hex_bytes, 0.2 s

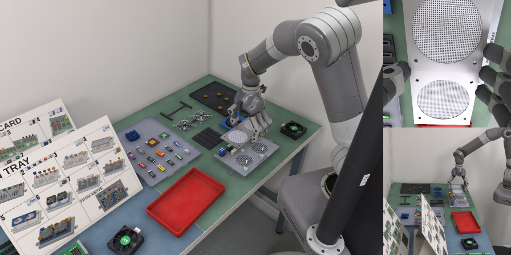R 193 762 927, 1 100 -1, 70 -1 -71, 85, tips 0 -57 176, 30 51 178, 0 51 178, -30 51 178. Base. Camera 885, -2 63 78, 100 3 0

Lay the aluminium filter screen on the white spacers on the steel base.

80B9668AD7F27F181D8A6800800800800800800800800800800800800800800800
